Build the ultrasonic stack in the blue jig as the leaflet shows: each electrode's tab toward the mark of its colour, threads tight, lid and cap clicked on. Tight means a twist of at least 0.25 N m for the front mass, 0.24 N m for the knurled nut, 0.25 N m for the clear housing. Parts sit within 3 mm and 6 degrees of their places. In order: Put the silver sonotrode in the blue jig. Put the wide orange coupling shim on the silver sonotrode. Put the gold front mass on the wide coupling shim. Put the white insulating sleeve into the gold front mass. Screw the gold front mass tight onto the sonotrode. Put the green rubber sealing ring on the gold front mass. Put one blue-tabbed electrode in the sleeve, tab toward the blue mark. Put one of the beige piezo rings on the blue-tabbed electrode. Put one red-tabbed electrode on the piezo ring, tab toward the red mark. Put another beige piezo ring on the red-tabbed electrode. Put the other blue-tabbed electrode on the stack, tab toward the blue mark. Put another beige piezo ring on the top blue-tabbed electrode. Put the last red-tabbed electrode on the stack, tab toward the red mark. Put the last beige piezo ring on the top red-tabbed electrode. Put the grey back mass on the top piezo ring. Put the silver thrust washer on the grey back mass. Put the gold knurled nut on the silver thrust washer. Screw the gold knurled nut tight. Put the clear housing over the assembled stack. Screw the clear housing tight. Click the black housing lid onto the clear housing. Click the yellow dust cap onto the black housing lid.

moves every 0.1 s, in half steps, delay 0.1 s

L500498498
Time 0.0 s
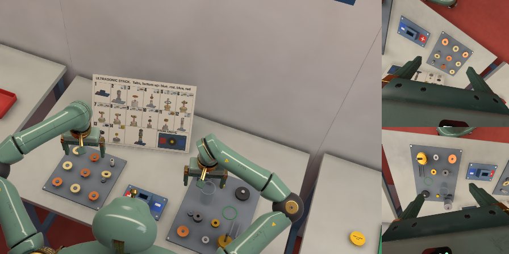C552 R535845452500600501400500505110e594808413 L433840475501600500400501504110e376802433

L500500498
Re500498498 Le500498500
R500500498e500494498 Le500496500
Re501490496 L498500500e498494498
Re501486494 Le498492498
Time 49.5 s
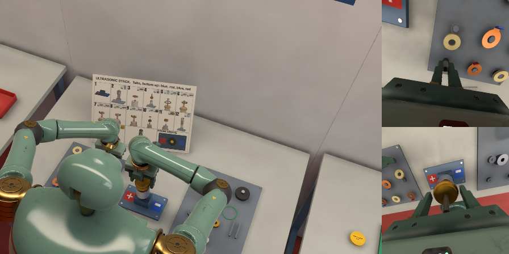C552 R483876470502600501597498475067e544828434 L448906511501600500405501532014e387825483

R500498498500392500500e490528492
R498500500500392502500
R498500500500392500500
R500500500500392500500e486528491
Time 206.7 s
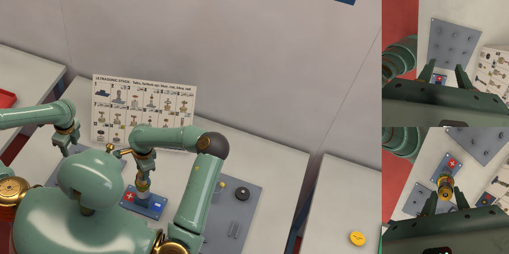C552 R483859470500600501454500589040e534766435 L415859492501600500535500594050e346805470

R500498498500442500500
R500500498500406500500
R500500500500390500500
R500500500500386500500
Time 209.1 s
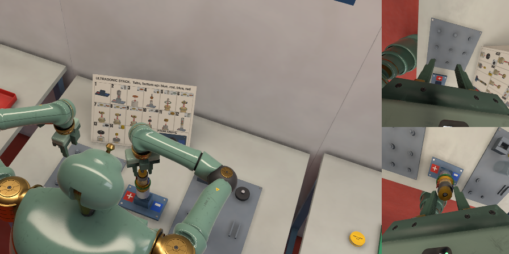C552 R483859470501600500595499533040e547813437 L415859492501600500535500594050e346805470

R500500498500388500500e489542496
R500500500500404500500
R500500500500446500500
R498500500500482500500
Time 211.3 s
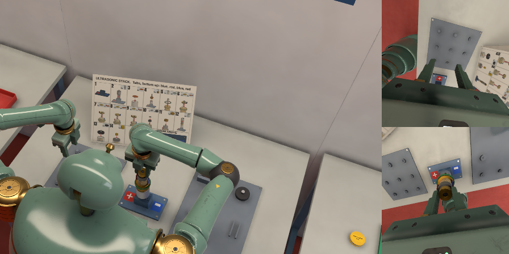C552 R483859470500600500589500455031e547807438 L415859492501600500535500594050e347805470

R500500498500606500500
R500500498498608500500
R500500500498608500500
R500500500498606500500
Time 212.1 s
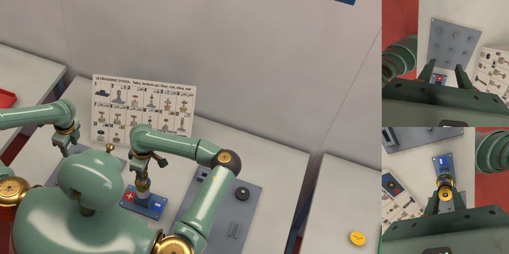C552 R483859470501600501459501409030e546791438 L415859492501600500535500594050e347805470

R500500498498552500500
R500500498500544500500
R500500498500536500500
R500500498500530500500
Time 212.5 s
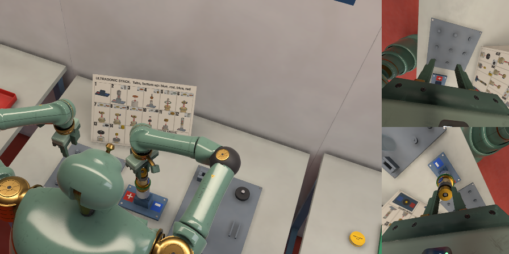C552 R483859470501600501429501430030e545787438 L415859492501600500535500594050e347805470

R500500498500522500500
R500500500500514500500
R500500500500512500500
R500500498500512500500
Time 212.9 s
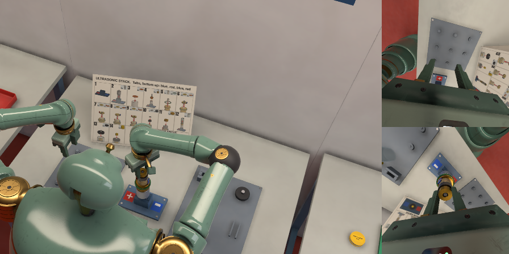C552 R483859470501600501420501440030e545785438 L415859492501600500535500594050e347805470

R500500498500510500500
R500500498500510500500
R500500498500510500500
R500500500500512500500
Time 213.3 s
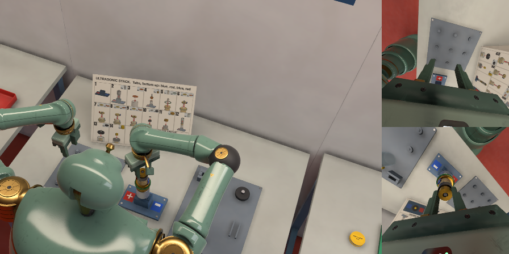C552 R483859470501600501416501445030e545785437 L415859492501600500535500594050e347805470

R500500500500512500500
R500500498500512500500
R500500498500512500500
R500500500498512500500
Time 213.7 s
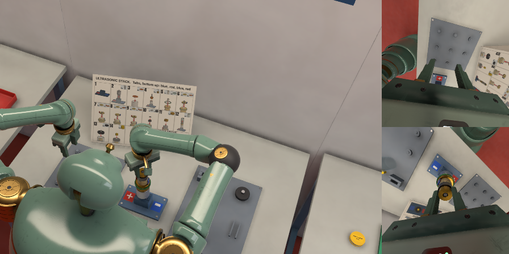C552 R483859470501600501413501451030e544784437 L415859492501600500535500594050e346805470

R500500500498510500500
R500500498500512500500
R500500498500512500500
R500500498500512500500
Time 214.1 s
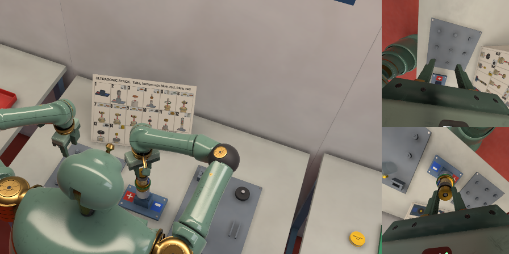C552 R483859470501600500409501458030e544783437 L415859492501600500535500594050e347805470

R500500498500498500500
hold
hold
R500500500
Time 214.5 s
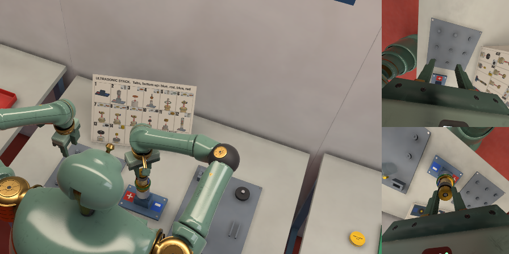C552 R483859470501600500409501458030e544783437 L415859492501600500535500594050e347805470

hold
R500500500500504500500
R500500500500516500500
R500500500500528500500
R500500498500534500500
R500500498500534500500
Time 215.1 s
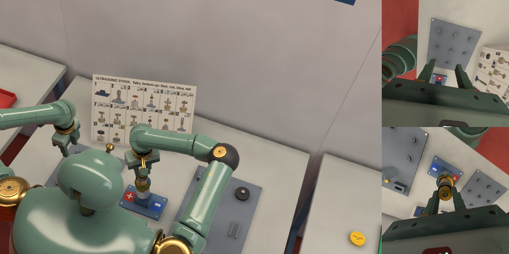C552 R483859470501600500406501466030e543782437 L415859492501600500535500594050e346805470

R500498500500526500500
R500498500500518500500
R500498500500512500500
R500498500500512500500
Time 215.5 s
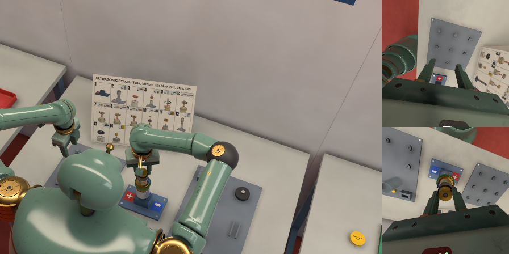C552 R483859470501600500401501484031e543780437 L415859492501600500535500594050e346805470

R500498500500512500500
R500500500500512500500
hold
hold
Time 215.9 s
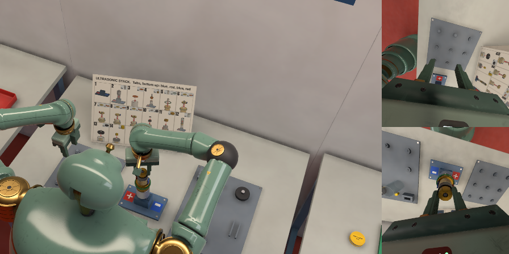C552 R483859470501600500400501491032e542780437 L415859492501600500535500594050e347805470

hold
hold
R500500498
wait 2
R500500498500510500500
R500500498500520500500
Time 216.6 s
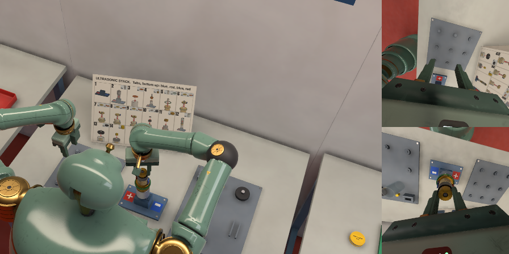C552 R483859470501600500400501493031e542779437 L415859492501600500535500594050e347805470

R500500498500526500500
R500500500500526500500
R500500500500526500500
R500500500500524500500
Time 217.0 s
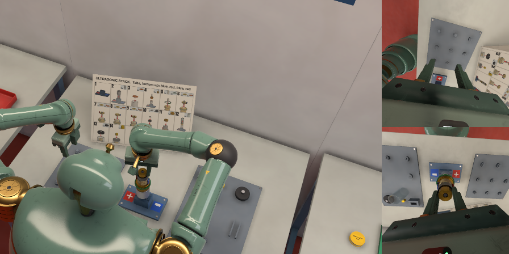C552 R483859470501600500400501510031e541778437 L415859492501600500535500594050e346805470

hold
hold
R500500498502502500500
hold
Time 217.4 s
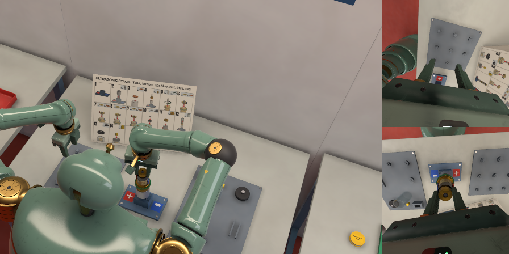C552 R483859470501600500402501518031e541777437 L415859492501600500535500594050e347805470

R500500498500500500500
hold
hold
R500500500500500500515
R500500500500500500513
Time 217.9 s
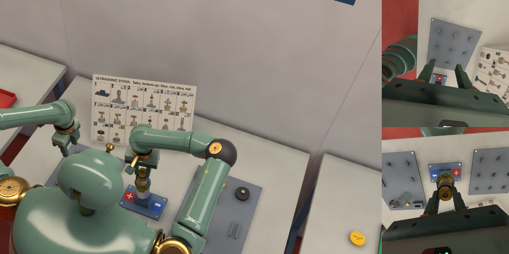C552 R483859470500600501402500519031e541776437 L415859492501600500535500594050e347805470

hold
hold
R500498498
R500488498
R500474498
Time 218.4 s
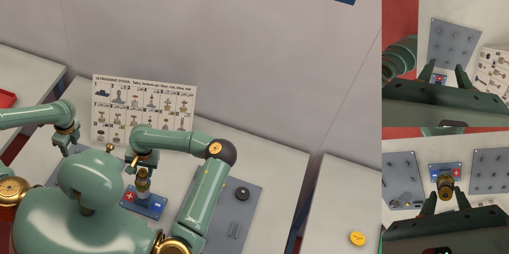C552 R483859470501600501402500519044e541776437 L415859492501600500535500594050e347805470

R502452500500498500500
R506438499500494500534
R518444502500482500500
R532464503500468500500
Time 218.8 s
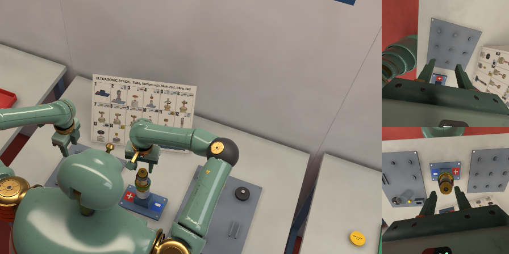C552 R484850470500600501401500517054e542772434 L415859492501600500535500594050e346805470

R554498505498450500500
R570528507498436500500
R582548507500424500500
R588556508502418500500
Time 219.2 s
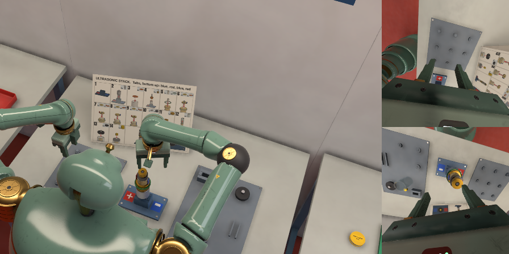C552 R494849471500600500401500484078e551776431 L415859492501600500535500594050e346805470

R590558509500416498500
R590558509500416498500
R588560508500416498500
R590560509502416500500
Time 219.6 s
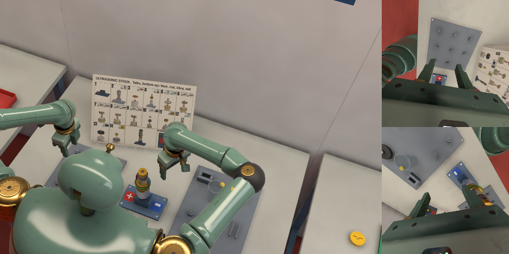C552 R512861473501600500428500431078e564791425 L415859492501600500535500594050e346805470

R590558511502416500500
R592558511500414500500
R590560511500414498500
R588558510502418498500
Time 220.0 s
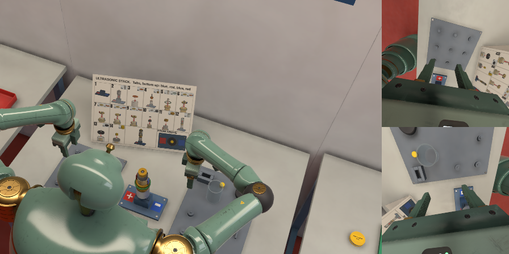C552 R531873475500600499481499402078e571805417 L415859492501600500535500594050e346805470

R580552509502426500500
R568544508502436500500
R548530506502454500500
R528518504502470498500
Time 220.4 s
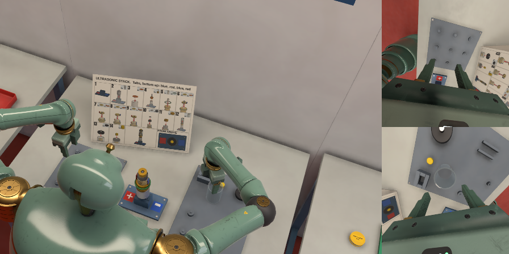C552 R548885477501600499534499406078e574814412 L415859492501600500535500594050e346805470

R512506502502486498500
hold
R500498500500500500500
hold
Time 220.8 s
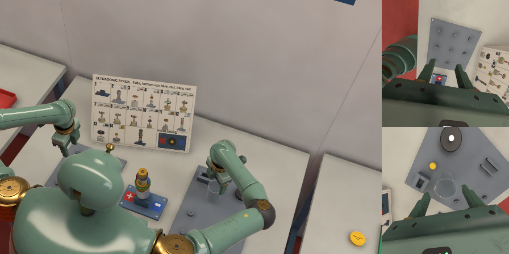C552 R552887478501600500546499411078e574816411 L415859492501600500535500594050e346805470

hold
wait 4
R498498502
hold
hold
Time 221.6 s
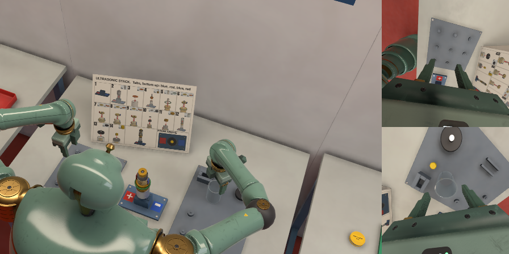C552 R552887478501600499546499411078e574816411 L415859492501600500535500594050e347805470

hold
R500510498
R501522496
R501536496
R500542498
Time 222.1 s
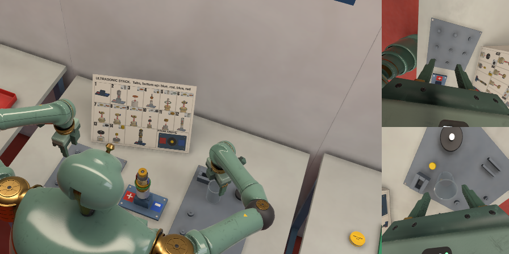C552 R552890478501600499547499411078e574817411 L415859492501600500535500594050e347805470

R500538498
R500524500
R500512500
hold
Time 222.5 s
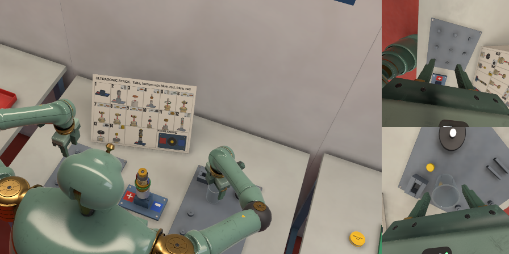C552 R552897478501600499547499411078e572821412 L415859492501600500535500594050e347805470

hold
R500498498500500500477
hold
hold
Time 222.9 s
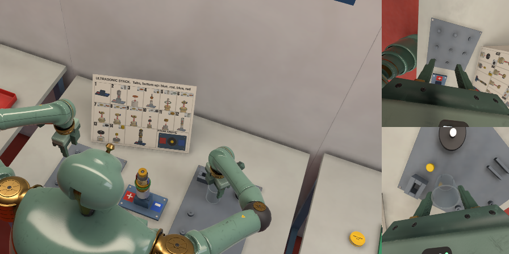C552 R552897477501600499546499411058e572822412 L415859492501600500535500594050e346805470

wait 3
R500486500
R498472500e506478499
R494446499500494500500
R486424497500488500500
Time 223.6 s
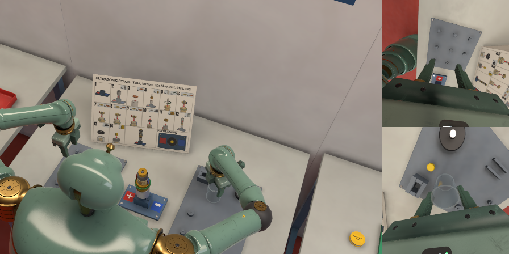C552 R552895478501600499547499411059e573820411 L415859492501600500535500594050e346805470

R470406498500472500500
R452402494500456500500
R434408492498440500500
R420418489498428502500
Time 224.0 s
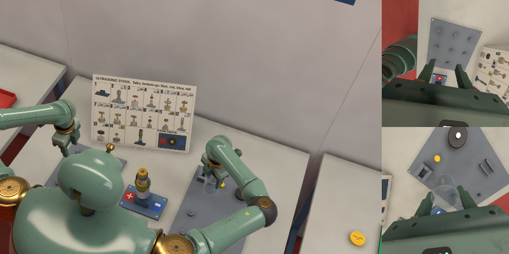C552 R546877477501600500562499422059e575811411 L415859492501600500535500594050e346805470

R410426489498418502500
R406432488500414502500
R406432490500414500500
R406432490500414500500
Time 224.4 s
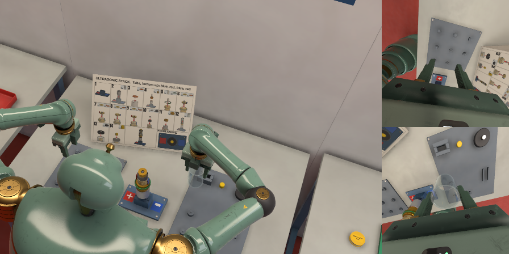C552 R529862475501600500594499467059e572805417 L415859492501600500535500594050e347805470

R406432488498414502500
R408432489498414502500
R408434489500414500500
R408434489500416500500
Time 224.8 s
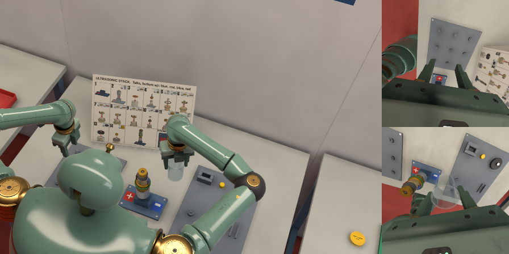C552 R510847473501600500596499528059e564799426 L415859492501600500535500594050e347805470

R410436489500418502500
R416440490500422502500
R430458491500436502500
R446482493500452500500
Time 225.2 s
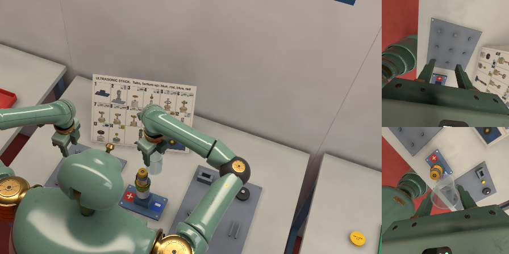C552 R491834471501600500563499577059e552793435 L415859492501600500535500594050e347805470

R468518497500470500500
R484546499500484500500
R495558497500494502500
R498554498
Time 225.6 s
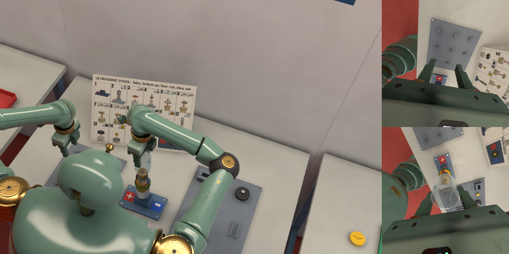C552 R483837470501600500542499591059e546797439 L415859492501600500535500594050e347805470

R500542498
R500532498
R500516498
hold
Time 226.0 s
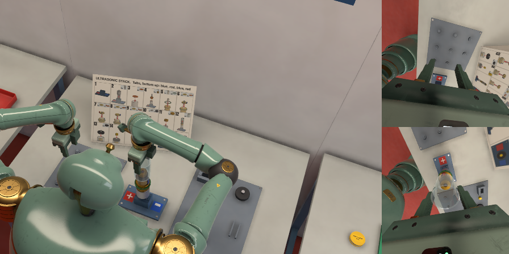C552 R483846470501600500541500591059e546805438 L415859492501600500535500594050e346805470

hold
hold
R500500500
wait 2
R500498498
